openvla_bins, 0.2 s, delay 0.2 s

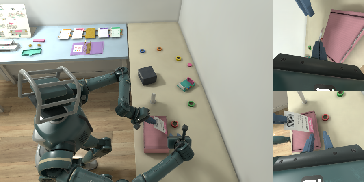R 204 240 1005, -1 -9 100, 100 0 1, 28. L 96 173 1046, 79 39 47, -61 50 61, 0. Base. Camera 1090, 0 -64 -77

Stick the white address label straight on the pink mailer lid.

124 130 130 128 129 129 65 128 132 132 128 128 128 0 128 128 128
